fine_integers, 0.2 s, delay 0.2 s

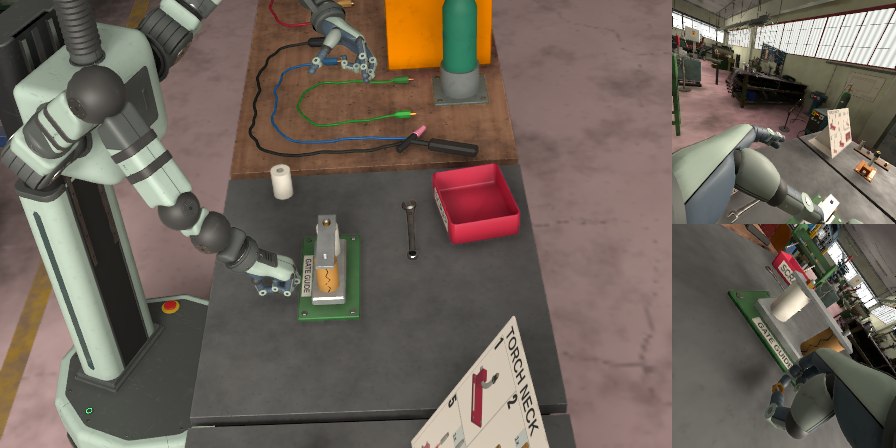R 526 -190 10, -1 1 -100, 86 51 0, 3, tips 15 26 90, 15 46 92, 5 37 53, -8 36 47. L 549 76 318, 11 -90 -43, -99 -12 1, 81, tips 13 11 103, 20 -89 104, 5 -89 105, -9 -33 56. Base. Camera 1237 -1260 1247, -36 67 -65, 91 41 -8
52579,-18957,971,-15546,-27176,-109,312,1462,2598,9034,1550,4610,9223,536,3730,5305,-821,3647,4697,54931,7607,31834,16418,-14399,10239,8060,1261,1061,10321,1968,-8892,10430,527,-8944,10526,-875,-3337,5587,0,0,0

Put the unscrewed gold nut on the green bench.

52516,-18900,67,-15803,-27040,-110,0,1525,3292,8725,1715,3806,8783,535,3734,5300,-821,3655,4699,54872,7597,31867,16416,-14412,10251,8060,1260,1026,10332,1925,-8897,10428,484,-8946,10526,-874,-3338,5577,-16,7,3
